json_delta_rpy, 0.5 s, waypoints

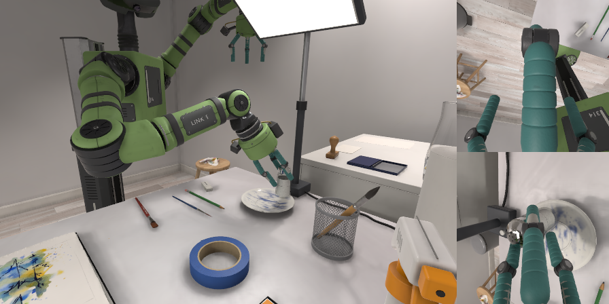R 541 -276 100, 55 17 -82, -10 -96 -27, 40. L 455 36 404, 0 0 -100, 0 -100 0, 102. Camera 430 -883 336, -4 96 -27, 100 5 0

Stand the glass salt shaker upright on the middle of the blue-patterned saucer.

{"right": {"position": {"x": -37.5, "y": 20.9, "z": -2.8}, "rotation": {"roll": -0.1, "pitch": -0.8, "yaw": 6.6}, "grip": 0.30}, "left": {"position": {"x": 0.2, "y": 0.1, "z": -0.1}, "rotation": {"roll": 0.0, "pitch": -0.1, "yaw": 0.0}}}
